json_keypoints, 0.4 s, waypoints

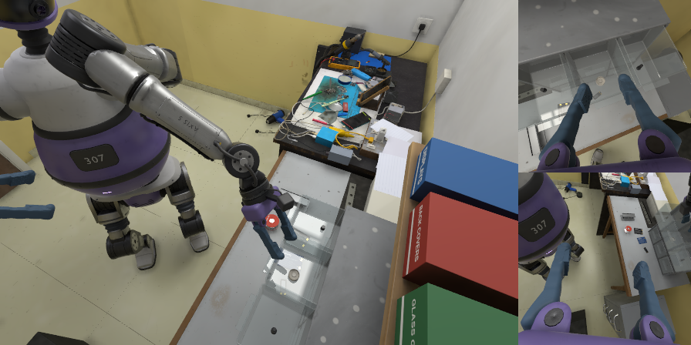R 413 -19 458, -33 69 -65, 90 44 1, 100. L 614 421 337, 64 24 -73, 58 -78 24, 45. Camera 809 291 864, -59 22 -78, 33 94 1
{"right": {"points": [452.3, -101.8, 535.9, 358.9, -45.4, 457.8, 466.7, 7.4, 459.2]}, "left": {"points": [538.0, 391.5, 424.6, 632.8, 395.4, 344.3, 595.6, 446.0, 328.9]}}

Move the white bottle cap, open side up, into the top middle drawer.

{"right": {"points": [453.4, -101.0, 535.4, 360.0, -44.7, 457.3, 467.8, 8.0, 458.5]}, "left": {"points": [512.7, 385.3, 443.4, 624.3, 370.1, 376.7, 569.0, 453.9, 347.2]}}
